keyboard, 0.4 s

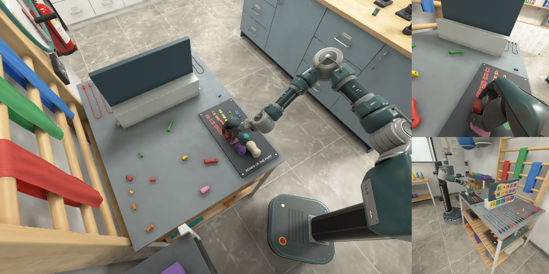R 85 865 483, -35 91 -23, -54 1 84, 23, tips 16 20 124, 15 72 126, 7 44 67, -10 41 60, -22 41 54. Base. Camera 1692, -2 88 48, 100 2 0

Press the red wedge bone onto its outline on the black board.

> r9 index 0 1 0
